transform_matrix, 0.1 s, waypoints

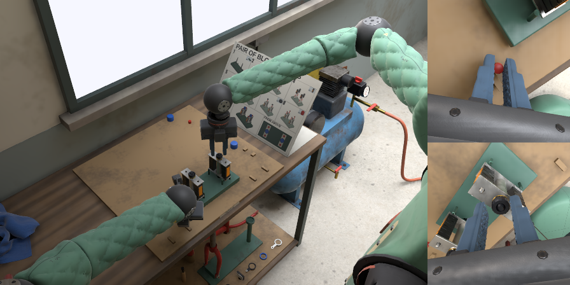R 732 -171 151, -1 0 -100, -67 -75 0, 28. L 682 34 46, 29 -34 -89, -75 -66 0, 12. Camera 86 550 1050, 51 -55 -66, -74 -67 -1
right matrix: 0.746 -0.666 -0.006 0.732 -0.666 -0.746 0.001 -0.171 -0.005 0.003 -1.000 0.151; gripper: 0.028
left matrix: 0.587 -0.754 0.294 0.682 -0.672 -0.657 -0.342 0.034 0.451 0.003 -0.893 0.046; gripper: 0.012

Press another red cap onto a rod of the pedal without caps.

right matrix: 0.756 -0.654 -0.002 0.784 -0.654 -0.756 0.001 -0.195 -0.002 0.000 -1.000 0.148; gripper: 0.024
left matrix: 0.695 -0.629 0.349 0.682 -0.565 -0.778 -0.277 0.018 0.445 -0.005 -0.896 0.104; gripper: 0.000
